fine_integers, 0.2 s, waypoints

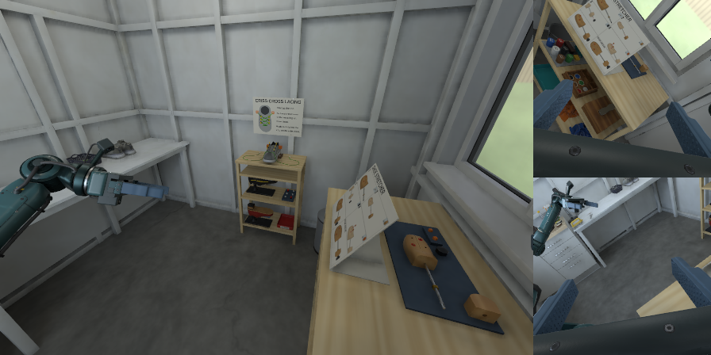R 337 -264 1198, 39 87 -31, 87 -46 -20, 110. L 476 354 1134, 41 -85 -33, -74 -52 43, 110. Base. Head 12 27. Camera 118 19 1382, 87 19 -45, 21 -98 0
33728,-26429,119804,-18541,-9382,-11666,11000,47639,35404,113442,19420,-6496,10224,11000,0,0,0,2145,4655

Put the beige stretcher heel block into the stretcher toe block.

33777,-26409,119804,-18549,-9371,-11675,11000,47699,35412,113410,19422,-6501,10204,11000,102,-1206,473,2145,4656
